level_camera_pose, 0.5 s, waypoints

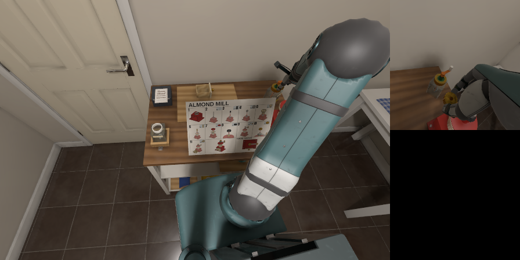R 419 584 607, -17 96 20, 76 0 65, 14, tips 15 26 125, 16 66 125, 7 44 65. Base. Head -12 58. Camera 1702, 0 85 52, 100 0 0
R605646402483596520576500565014t500500500i500500500m500500500 B500500500 E500500

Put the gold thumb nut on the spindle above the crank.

R623650392486597522584500554000t501507498i501494498 E501500
